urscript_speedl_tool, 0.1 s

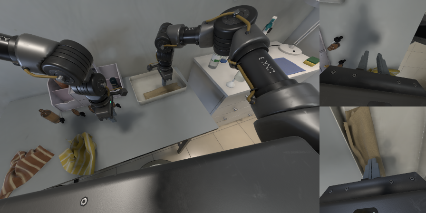R 27 484 514, -1 100 5, -37 -5 93, 0. L -216 440 244, 0 100 0, 23 0 -97, 24. Base. Head -11 55. Camera 563, 0 82 57, 100 0 0

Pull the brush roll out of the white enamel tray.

speedl(in_tool([0.048, -0.048, -0.001, 0.00, 0.01, -0.14]), a=5) # right
rq_move(244) # right
speedl(in_tool([0.000, 0.000, 0.000, 0.00, 0.00, 0.00]), a=5) # left
rq_move(198) # left
set_base([0.066, 0.000, -0.06])
set_head([0.00, 0.00])
